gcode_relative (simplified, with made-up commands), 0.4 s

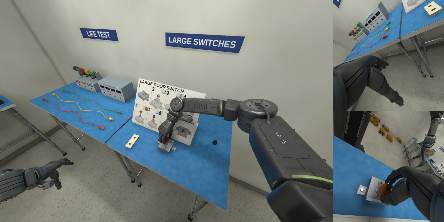R 500 -86 60, 0 0 -100, -55 84 0, 32, tips 13 17 105, 20 62 105, 5 61 105, -8 34 56, -18 33 50. L 416 386 36, 0 0 -100, -100 0 0, 81, tips 13 10 103, 18 -89 104, 3 -90 105, -11 -90 102, -24 -88 86. Base. Head -10 40. Camera 151 -26 567, 75 -13 -65, -17 -99 -1

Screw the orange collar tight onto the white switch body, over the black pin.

T1 G91 G1 X-0.3 Y-0.1 Z-0.5 A-0.2 B0.2 C-3.4 S11.6
T1 M100 (thumb) 0.1 5.6 0.0
T1 M100 (index) 0.0 -4.8 0.0
T1 M100 (middle) 0.0 -4.8 0.1
